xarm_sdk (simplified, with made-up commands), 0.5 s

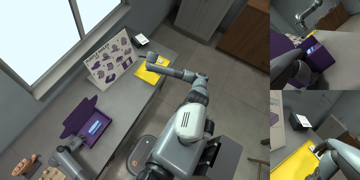R 468 -536 112, -1 0 -100, 20 -98 0, 70, tips 17 3 124, 27 90 125, 6 90 124, -16 90 121. L 524 247 17, -1 -24 -97, 2 97 -24, 3, tips 17 -40 121, 25 -60 124, 6 -60 125, -14 -61 121. Camera 189 248 1232, 19 -40 -90, -83 -55 6
right.set_servo_cartesian([467.6, -535.7, 111.5, -179.7, 0.3, 11.6])
right.set_gripper_position(619)
right.move_thumb(16.7, 3.5, 123.5)
right.move_index(27.5, 89.8, 124.7)
right.move_middle(5.6, 89.9, 124.3)
right.move_ring(-16.5, 90.1, 121.1)
left.set_servo_cartesian([523.6, 246.8, 17.1, -166.0, -0.1, 178.8])
left.set_gripper_position(30)
left.move_thumb(17.0, -40.1, 121.5)
left.move_index(24.7, -59.8, 124.4)
left.move_middle(5.6, -60.0, 124.6)
left.move_ring(-13.8, -60.9, 121.2)

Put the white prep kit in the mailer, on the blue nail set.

right.set_servo_cartesian([457.7, -660.4, 84.3, -180.3, 0.5, -3.0])
right.move_thumb(16.7, 2.9, 123.5)
right.move_index(27.6, 90.0, 124.7)
right.move_middle(5.6, 89.6, 124.3)
right.move_ring(-16.6, 90.3, 121.1)
left.set_servo_cartesian([521.9, 247.2, 6.1, -165.9, -0.7, 178.9])
left.set_gripper_position(0)
left.move_thumb(19.9, -57.3, 114.7)
left.move_index(23.6, -47.2, 120.5)
left.move_middle(5.6, -52.4, 121.4)
left.move_ring(-13.7, -57.1, 120.0)
